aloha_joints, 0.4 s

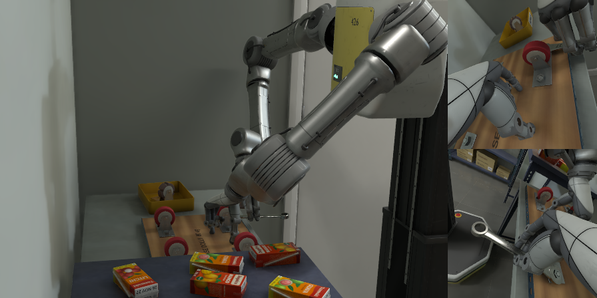R joints 28 76 -102 113 -13 1 48, 268 -288 839, -11 3 -99, 29 96 0, 12, tips 16 36 134, 26 64 135, 6 65 135, -11 46 60. L joints 49 13 -105 95 5 -49 70, 389 -167 832, 0 0 -100, -53 85 0, 47, tips 12 -8 133, 16 -94 134, 7 -47 80, -11 -44 71. Torso joints 907. Base. Camera 689 1297 1445, -19 -95 -24, -98 20 2
[0.859, 0.224, -1.827, 1.651, 0.096, -0.851, 1.226, 0.45, 0.012, -0.008, 0.133, 0.016, -0.094, 0.134, 0.007, -0.047, 0.080, -0.011, -0.044, 0.071, 0.485, 1.329, -1.785, 1.980, -0.225, 0.009, 0.834, 0.11, 0.016, 0.036, 0.134, 0.026, 0.064, 0.135, 0.006, 0.065, 0.135, -0.011, 0.046, 0.060, 0.907, 0.000, 0.000, 0.000]

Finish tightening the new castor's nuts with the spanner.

[0.842, 0.215, -1.833, 1.613, 0.082, -0.823, 1.225, 0.31, 0.014, -0.016, 0.133, 0.018, -0.097, 0.135, 0.007, -0.047, 0.079, -0.011, -0.043, 0.071, 0.464, 1.336, -1.770, 1.983, -0.232, 0.018, 0.824, 0.00, 0.017, 0.065, 0.122, 0.023, 0.050, 0.130, 0.006, 0.054, 0.130, -0.011, 0.046, 0.060, 0.906, 0.000, 0.000, -0.001]
